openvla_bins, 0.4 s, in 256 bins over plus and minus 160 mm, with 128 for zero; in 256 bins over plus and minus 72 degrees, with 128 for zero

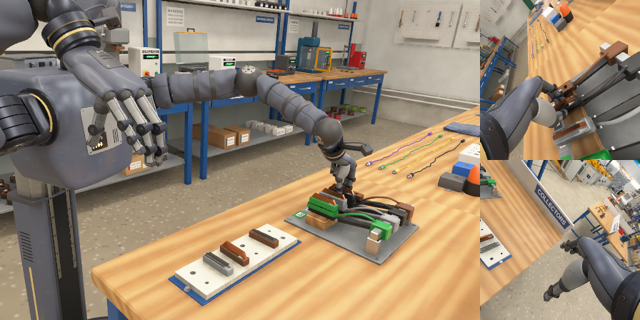R -161 -19 523, -6 94 34, 92 18 -34, 96, tips 15 -12 123, 21 106 124, 4 106 125, -13 107 122, -28 104 102. L 301 90 1090, -5 94 35, -67 23 -70, 14, tips 14 -32 124, 23 -61 125, 6 -61 125, -10 -43 56, -22 -42 51. Base. Camera 1392, 6 -94 -34

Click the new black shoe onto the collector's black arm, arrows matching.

128 128 128 128 128 128 255 128 128 128 128 128 128 128 128 128 128 128 128 128 128 128 129 118 125 128 128 128 1 128 128 128 128 128 128 128 128 128 128 128 128 128 128 128 128 128 128
